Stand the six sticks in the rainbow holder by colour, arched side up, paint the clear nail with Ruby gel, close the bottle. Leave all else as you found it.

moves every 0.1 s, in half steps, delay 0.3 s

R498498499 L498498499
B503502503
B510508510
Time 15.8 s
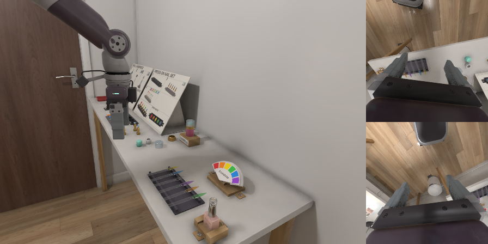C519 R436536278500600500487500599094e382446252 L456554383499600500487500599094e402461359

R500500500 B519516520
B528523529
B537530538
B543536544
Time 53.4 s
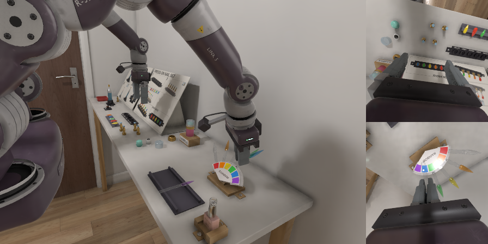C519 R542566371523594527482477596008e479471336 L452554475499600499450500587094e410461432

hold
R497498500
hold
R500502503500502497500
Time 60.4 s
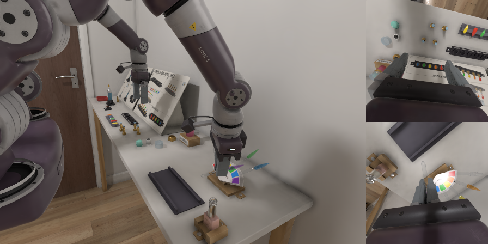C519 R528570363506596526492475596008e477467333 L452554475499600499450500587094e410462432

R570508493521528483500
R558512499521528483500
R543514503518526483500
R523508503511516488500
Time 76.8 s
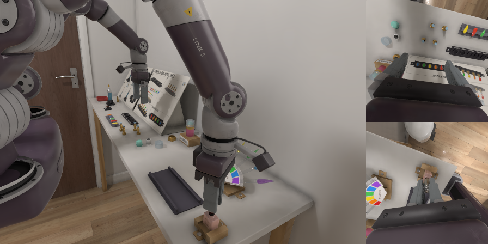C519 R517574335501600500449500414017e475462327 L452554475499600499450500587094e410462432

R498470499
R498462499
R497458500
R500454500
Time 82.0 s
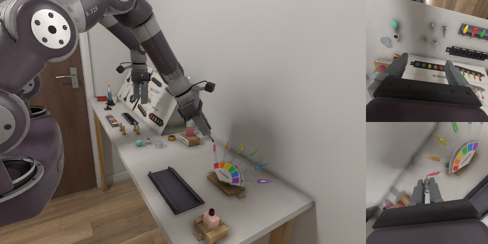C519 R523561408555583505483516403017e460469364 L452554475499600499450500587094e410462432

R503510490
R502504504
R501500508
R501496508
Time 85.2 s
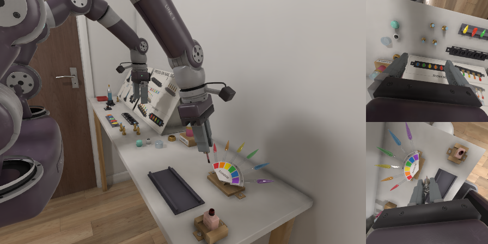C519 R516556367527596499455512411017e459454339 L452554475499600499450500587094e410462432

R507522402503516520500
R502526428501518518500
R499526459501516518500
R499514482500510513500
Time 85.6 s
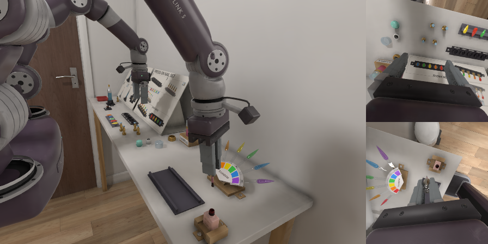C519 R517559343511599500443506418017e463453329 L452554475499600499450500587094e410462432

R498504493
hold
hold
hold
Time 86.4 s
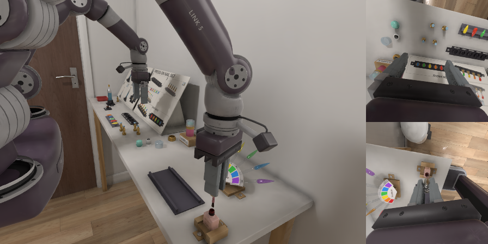C519 R518563335500600500435500424017e470457325 L452554475499600499450500587094e410462432

hold
hold
R497510498
R496522499
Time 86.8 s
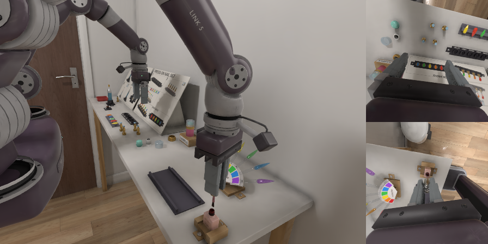C519 R518563335500600500435500424017e470457326 L452554475499600499450500587094e410462432

R497528500
R498530499500500497500
R497530498
R498528499
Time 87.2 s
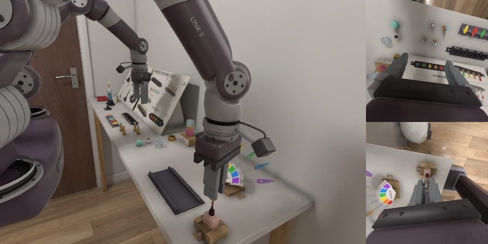C519 R517566335500600500435500424017e471458326 L452554475499600499450500587094e410462432

R498516499
hold
hold
R497498500
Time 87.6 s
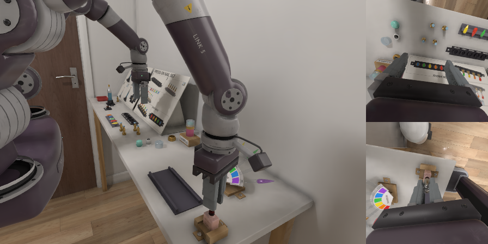C519 R518573335500600500435500424017e475461327 L452554475499600499450500587094e410462432

hold
hold
hold
R498496499
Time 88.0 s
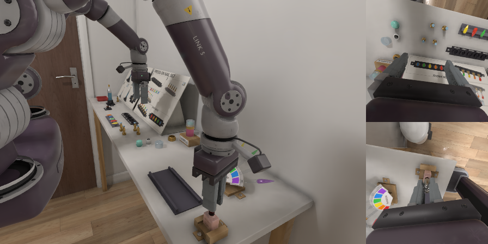C519 R517573335501600500435501424017e475462327 L452554475499600499450500587094e410462432

R498486499
R498476499
R498466499
R498458499
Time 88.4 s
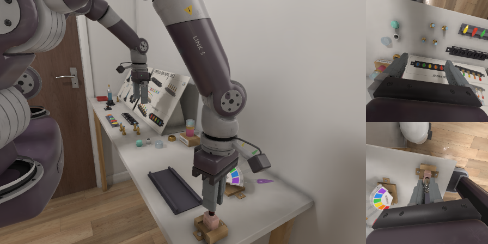C519 R517573335501600500435500424017e475461327 L452554475499600499450500587094e410462432

R498452499
R498452503500498500500
R497458520498492493500
R496468545496486485500
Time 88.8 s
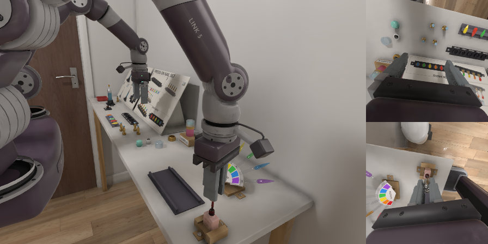C519 R517565335501600500435501424017e471458326 L452554475499600499450500587094e410462432

R493480572496482479500
R489488594497482478500
R487496603499482479500
R487504606499480479500
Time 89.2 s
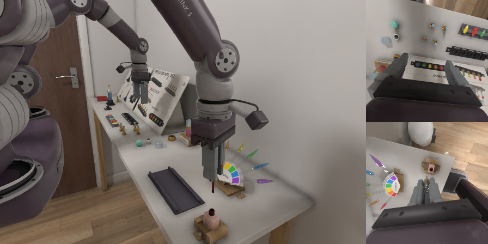C519 R517558342509600498441504419017e464454327 L452554475499600499450500587094e410462432

R492508607500480477500
R495510606500482477500
R499514604499482479500
R504516604497480478500
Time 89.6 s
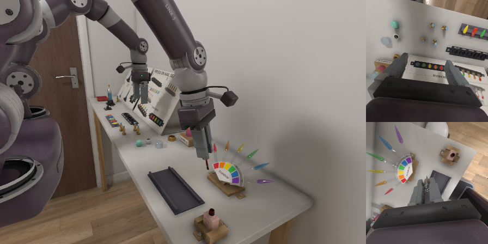C519 R515557364525597497454509412017e459453337 L452554475499600499450500587094e410462432

R513522602497480478500
R521526594500482477500
R528524569500482477500
R527518541499482479500
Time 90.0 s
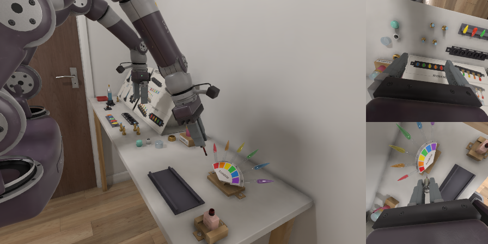C519 R515560384539592499466513407017e458459350 L452554475499600499450500587094e410462432

R517508518498488486500
hold
hold
hold
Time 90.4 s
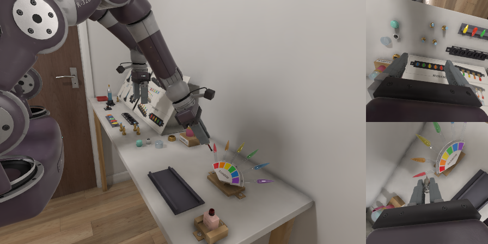C519 R521565400554584503482515403017e459467360 L452554475499600499450500587094e410462432

hold
hold
R501498496
hold
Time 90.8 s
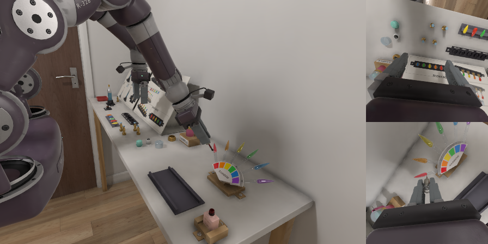C519 R521565400555584503483515403017e459468360 L452554475499600499450500587094e410462432

hold
hold
R501504498
R506508499
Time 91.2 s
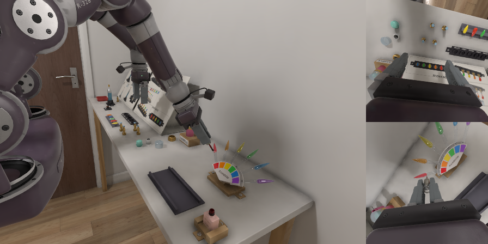C519 R522565400555584503483515403017e460468360 L452554475499600499450500587094e410462432

R505506504
R504502508503500500500
R501498508
R498496509
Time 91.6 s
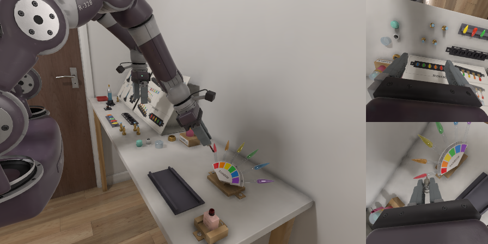C519 R523566400554584503483515403017e460468361 L452554475499600499450500587094e410462432

R498492513
R498492516
R499490517
R502492517
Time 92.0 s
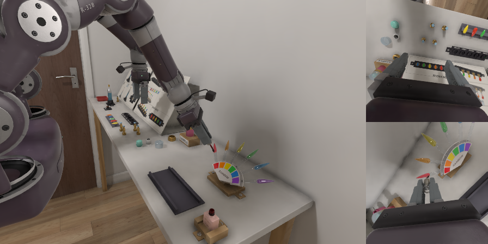C519 R523566402555584504483516403017e461469362 L452554475499600499450500587094e410462432

R502492517
R503490520
R503490520
R502490517
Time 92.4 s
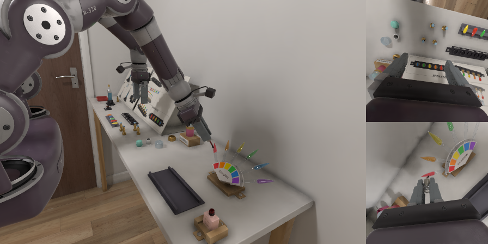C519 R523565406554584504483516403017e460470363 L452554475499600499450500587094e410462432

R499486512
R496484499
R496492472
R498504446
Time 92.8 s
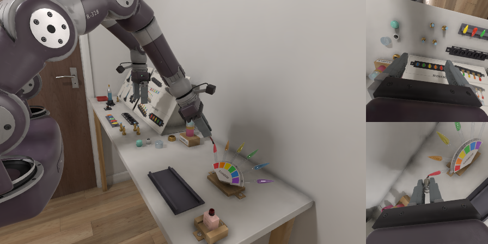C519 R524563411554584504483516403017e460471365 L452554475499600499450500587094e410462432

R503514440500500500500
R504520448
R503516470
R502508491
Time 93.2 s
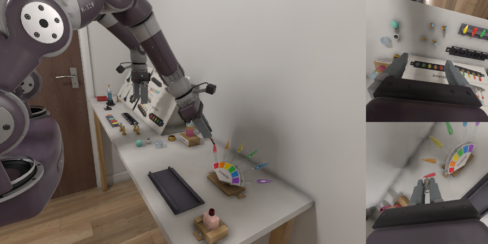C519 R523562406555584504483516403017e460468362 L452554475499600499450500587094e410462432

R504502505
R504498508
R502496507
R501494508
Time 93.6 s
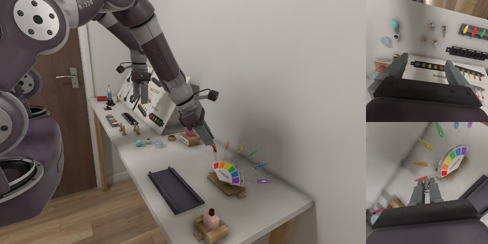C519 R524565399555584504483516403017e461468360 L452554475499600499450500587094e410462432

R500492513
R499490517
R498492519
R498494516
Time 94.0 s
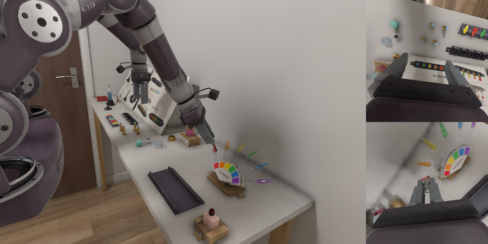C519 R525565402555584504483516403017e461469361 L452554475499600499450500587094e410462432

R498492519
R497494520
R497494520
R495492519
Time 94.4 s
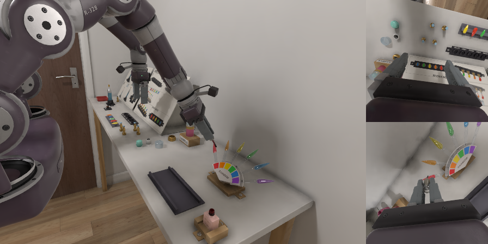C519 R525563406555584504483516403017e461470363 L452554475499600499450500587094e410462432

R492488514
R489488502
R485498474
R484512448
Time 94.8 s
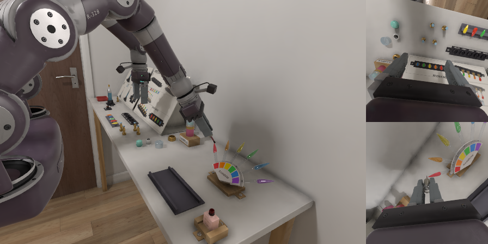C519 R524562411555584504483516403017e461471365 L452554475499600499450500587094e410462432

R492520441
R499524449
R502520471e511500498 Le502504501
R503510492
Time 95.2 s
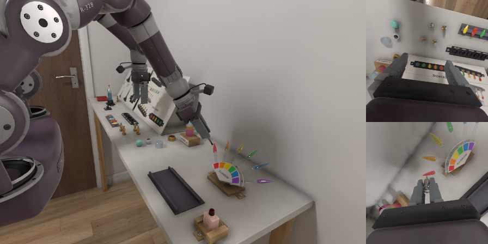C519 R522563405555583505483516403017e459469363 L452554475499600499450500587094e410462432

R502502504
R501498508
R500498510
R498498509
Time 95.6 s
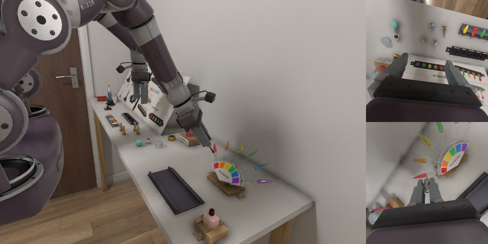C519 R522567400555584504483516403017e461468361 L452554475499600499450500587094e410462432

R498494513
R499490517
R501490518
R501490516
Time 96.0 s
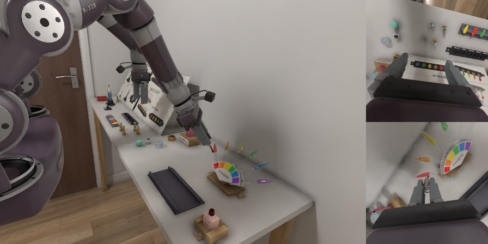C519 R522567403555584504483516403017e461469363 L452554475499600499450500587094e410462431

R502490517
R504488518
R504490518
R504488518
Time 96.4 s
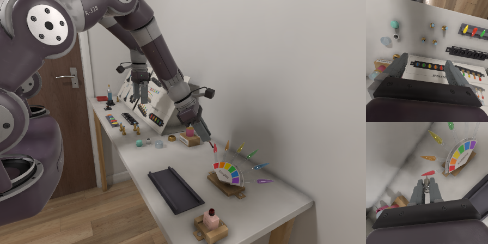C519 R523565407555584504483516403017e461470364 L452554475499600499450500587094e410462431

R500484510
R495482504
hold
R498494499
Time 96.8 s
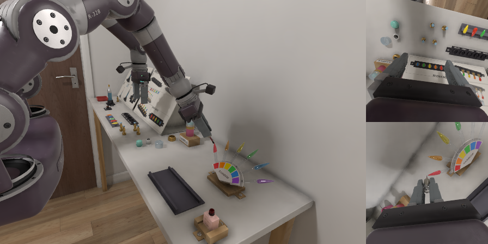C519 R524563411555584504483516403017e461471366 L452554475499600499450500587094e410462431

hold
hold
R481486463502506507500
R463474427504514515500
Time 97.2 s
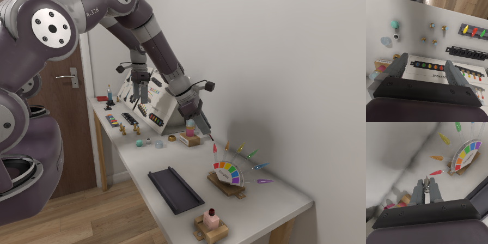C519 R523561412555584504483516403017e460470366 L452554475499600499450500587094e410462431

R464474402503516520500
R477482395501516521500
R488490393501518521500
R494494395501518521500
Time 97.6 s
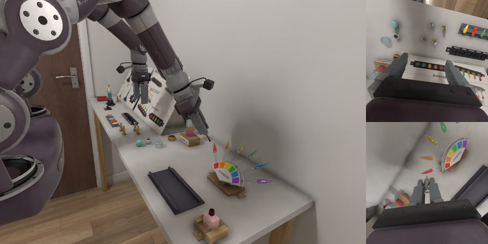C519 R520558405551586503478517404017e458465360 L452554475499600499450500587094e410462431

R497496395501516521500
R498496393503516520500
R498498393503518520500
R500502394503518520500
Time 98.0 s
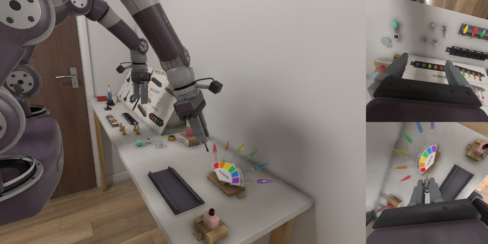C519 R516556380536593500463514408017e457456348 L452554475499600499450500587094e410462432

R504506395503516520500
R504510395501516521500
R506516396500516520500
R505522404501516518500
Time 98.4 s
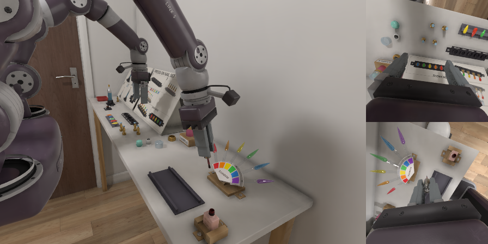C519 R516556359522598499451511414017e459453337 L452554475499600499450500587094e410462432

R502526428501518518500
R499526459501516518500
R498516483502510511500
hold
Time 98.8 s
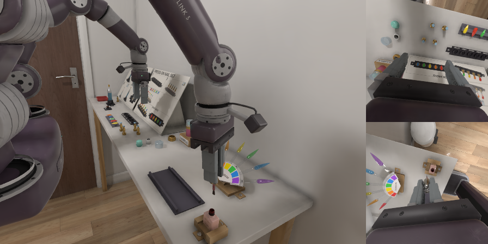C519 R518560340509600500442505419017e465454327 L452554475499600499450500587094e410462432

hold
hold
hold
hold
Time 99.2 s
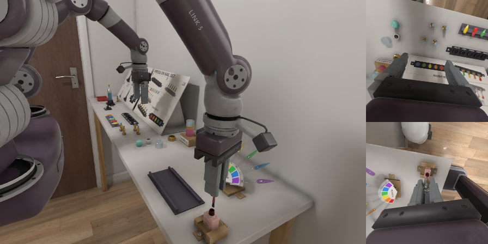C519 R518563335500600500435501424017e470457325 L452554475499600499450500587094e410462431

hold
hold
R497498500
hold
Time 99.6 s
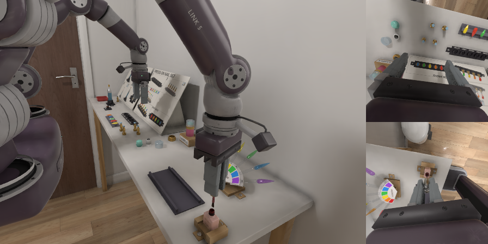C519 R518563335501600500435501424017e470457325 L452554475499600499450500587094e410462431

hold
hold
R498510499
R498522499499500502500
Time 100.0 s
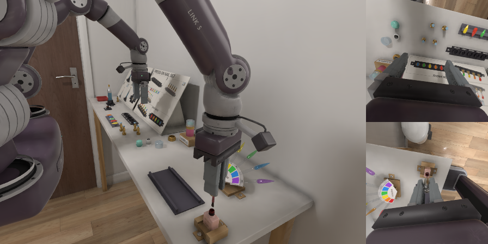C519 R517563335501600500435501424017e470457325 L452554475499600499450500587094e410462431

R498530499
R498530499
R498528499
R498522499
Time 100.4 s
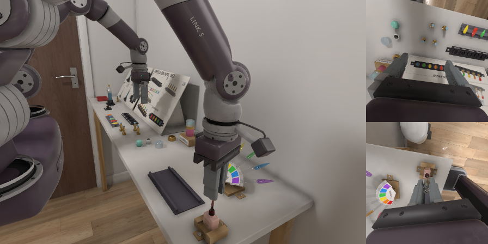C519 R517566335500600500435500424017e472458326 L452554475499600499450500587094e410462431

hold
R497502500
hold
hold
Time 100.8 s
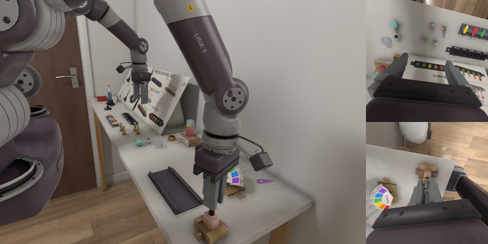C519 R518573335500600500435500424017e475461327 L452554475499600499450500587094e410462431

R498498499
hold
hold
R498502499
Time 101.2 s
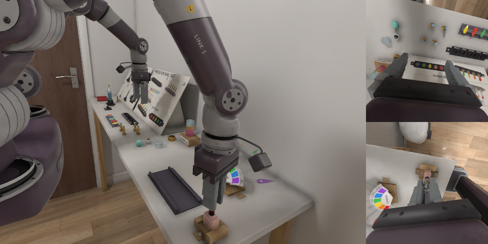C519 R517573335500600500435500424017e475461327 L452554475499600499450500587094e410462431

R498506499
R498510499
R498512499
R498508499
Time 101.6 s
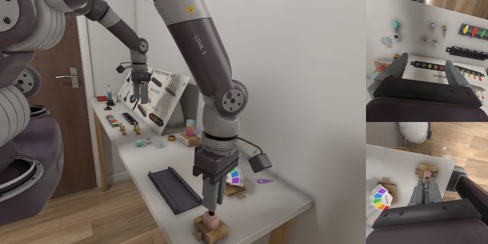C519 R517573335500600500435500424017e475461327 L452554475499600499450500587094e410462431

hold
hold
hold
hold
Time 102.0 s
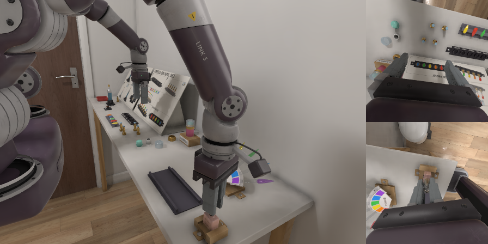C519 R518575335500600500435500424017e477463327 L452554475499600499450500587094e410462431

R497504500
R497508500500506500500
R498506499500542500500
R498504499500582500500
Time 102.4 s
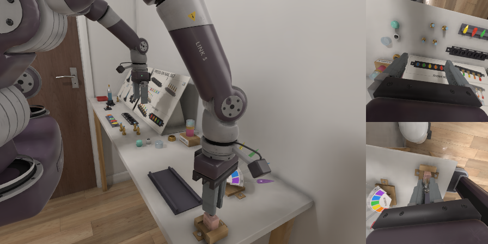C519 R517575335500600500435500424017e477463327 L452554475499600499450500587094e410462431

R498504499500602500500
R498504499500606500500
R498504499500608500500
R498504499500608500500
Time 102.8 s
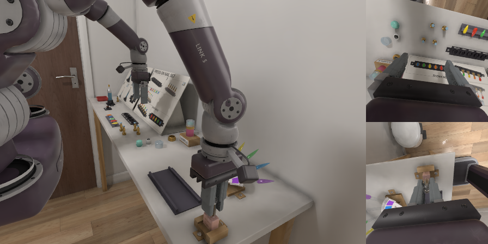C519 R517576335500600500415500447017e477463327 L452554475499600499450500587094e410462432

R498504499500606500500
R498502499500606500500
R497502498500606500500
R497502498500608500500
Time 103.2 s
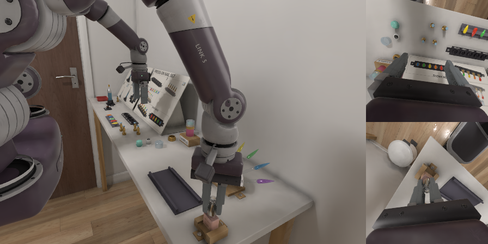C519 R517576335500600500405500532017e477463327 L452554475499600499450500587094e410462432

R498502499500608500500
R497502500500606500500
R497502500500606500500
R498502499502606501500
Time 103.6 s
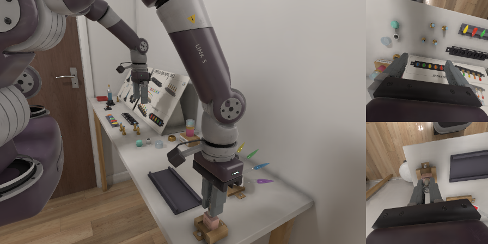C519 R517576335500600500455500589017e477463327 L452554475499600499450500587094e410462432

R498502499502606501500
R497502500500608500500
R497502500500608500500
R498502499500606500500
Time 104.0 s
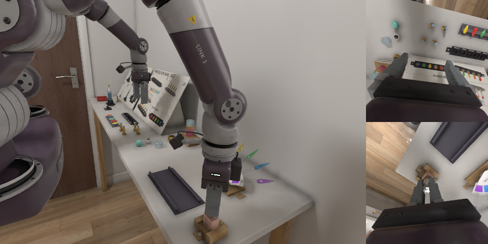C519 R518576335500600500531500595017e477464327 L452554475499600499450500587094e410462431

R498502499500606500500
R498502499500606500500
R498502499501606498500
R498502499501608498500
